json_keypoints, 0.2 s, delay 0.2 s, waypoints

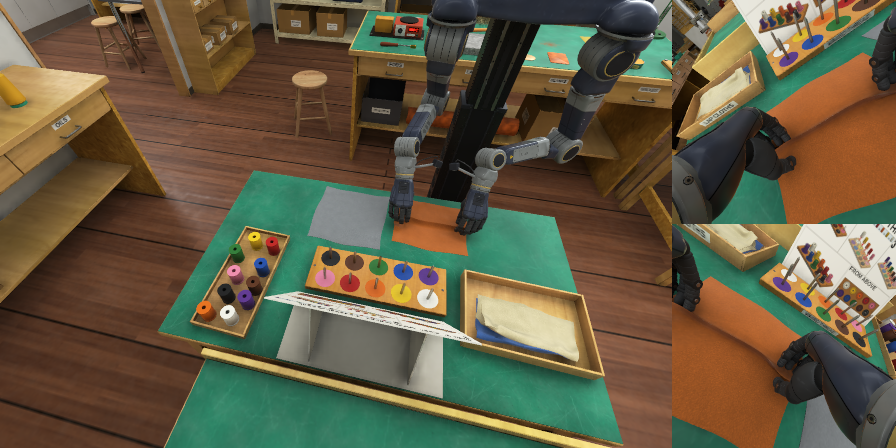R 330 -223 16, -1 12 -99, 100 0 -1, 19, tips 15 33 123, 21 65 125, 4 68 125, -12 65 122, -28 67 109. L 335 -40 16, -1 -11 -99, -100 1 0, 24, tips 15 -29 125, 21 -66 125, 4 -69 125, -13 -65 122, -28 -67 110. Base. Camera 1085 -312 836, -62 -13 -77, -21 98 0
{"right": {"points": [330.5, -236.9, 135.4, 310.6, -222.7, 16.4, 349.1, -222.9, 16.2], "thumb": [15.4, 32.9, 123.1], "index": [21.0, 64.6, 124.9], "middle": [4.2, 68.4, 125.1], "ring": [-12.3, 64.5, 121.6], "little": [-28.0, 66.7, 109.3]}, "left": {"points": [335.2, -26.1, 135.6, 312.7, -39.6, 16.5, 356.3, -39.9, 16.3], "thumb": [15.0, -28.8, 124.6], "index": [21.0, -66.0, 125.5], "middle": [3.8, -68.9, 125.3], "ring": [-12.8, -64.9, 121.7], "little": [-27.7, -67.0, 109.6]}, "base": [0.0, 0.0, 0.000]}

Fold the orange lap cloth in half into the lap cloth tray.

{"right": {"points": [330.9, -236.7, 133.5, 313.7, -222.2, 14.5, 346.0, -222.3, 14.2], "thumb": [15.1, 33.4, 124.4], "index": [21.0, 59.0, 125.3], "middle": [4.1, 64.2, 125.3], "ring": [-12.3, 59.8, 121.6], "little": [-27.4, 61.8, 109.3]}, "left": {"points": [337.7, -26.1, 134.7, 320.9, -39.6, 15.5, 353.1, -39.9, 15.4], "thumb": [15.2, -34.3, 124.3], "index": [21.0, -59.2, 125.4], "middle": [3.8, -61.9, 125.4], "ring": [-12.8, -59.5, 121.7], "little": [-27.7, -61.7, 109.6]}, "base": [-0.1, 0.1, 0.000]}
